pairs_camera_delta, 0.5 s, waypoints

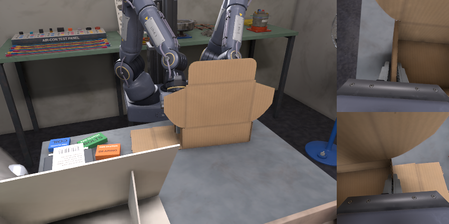R 38 57 851, 8 99 -7, -99 7 -11, 2. L 244 31 937, 10 99 -13, -99 8 -14, 19. Base. Camera 495, -1 -88 -47

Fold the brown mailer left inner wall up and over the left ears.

R: position x=-1 y=+15 z=+9 rotation rx=+0.7 ry=-0.5 rz=+0.6 grip=-2 | L: position x=+2 y=+6 z=-7 rotation rx=+0.0 ry=+0.0 rz=+0.0 | base forward=+0 left=+0 turn_left=+0.0
